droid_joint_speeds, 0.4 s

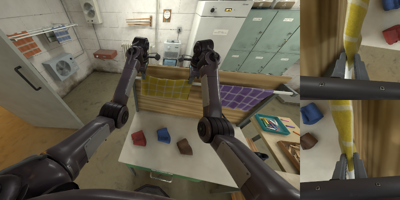R joints 63 -7 2 60 -16 -112 -69, 701 -158 1289, 19 -1 -98, 98 -3 19, 13. L joints 65 -7 -2 55 -7 -110 -78, 712 137 1288, 19 0 -98, -98 3 -19, 15. Torso joints 936. Base. Head 9 45. Camera 140 12 1649, 70 11 -71, 15 -99 0

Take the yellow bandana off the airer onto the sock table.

[0.01, 0.00, 0.00, 0.01, 0.00, -0.01, 0.00, 0.92, 0.00, 0.00, -0.01, 0.02, 0.00, -0.01, 0.00, 0.91, 0.000, 0.000, 0.000, 0.000, 0.00, 0.00]
